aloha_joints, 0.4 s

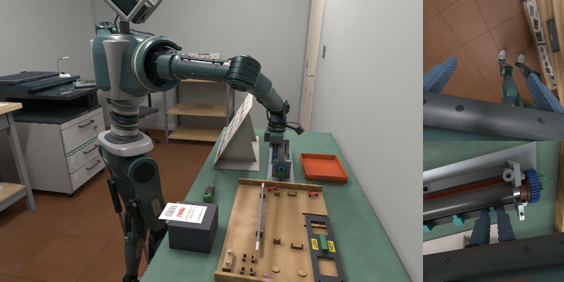R joints 93 76 -123 95 -91 61 70, 392 -459 60, -1 1 -100, -78 -63 1, 12. L joints -31 114 32 121 107 -79 42, 368 327 270, 0 0 -100, 0 -100 0, 110. Torso joints 510. Base. Camera -447 -1125 532, 58 73 -35, 78 -62 -1
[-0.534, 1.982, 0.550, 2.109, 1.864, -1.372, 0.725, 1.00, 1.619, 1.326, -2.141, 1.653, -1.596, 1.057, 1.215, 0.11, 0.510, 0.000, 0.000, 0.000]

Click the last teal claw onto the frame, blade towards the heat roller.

[-0.536, 1.982, 0.549, 2.110, 1.863, -1.370, 0.725, 1.00, 1.625, 1.329, -2.138, 1.654, -1.593, 1.067, 1.212, 0.25, 0.511, 0.000, 0.000, 0.000]
